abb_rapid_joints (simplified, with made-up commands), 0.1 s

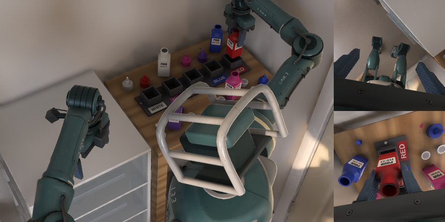R joints 44 114 -47 79 -74 93 -86, 236 -675 124, -1 0 -100, -85 53 1, 41. L joints 137 24 -97 98 -46 97 -106, 348 58 274, 0 0 -100, 0 -100 0, 110. Torso joints 267. Base. Camera -120 653 1336, 27 -59 -77, -89 -45 3
T_ROB_R: MoveAbsJ [44.2,113.9,-47.1,79.2,-73.8,93.2,-85.7], v10, fine, tool0;
T_ROB_R: g_MoveTo 41.3;
T_ROB_L: MoveAbsJ [136.7,24.3,-96.9,97.9,-46.2,97.0,-106.2], v10, fine, tool0;
T_ROB_L: g_MoveTo 110.0;
Set_torso [266.6];
Set_base [0.0,0.0,0.0];

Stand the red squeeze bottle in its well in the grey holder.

T_ROB_R: MoveAbsJ [44.4,114.0,-47.6,79.4,-73.8,92.5,-85.7], v20, fine, tool0;
T_ROB_R: g_MoveTo 35.8;
Set_base [-0.2,0.1,0.0];
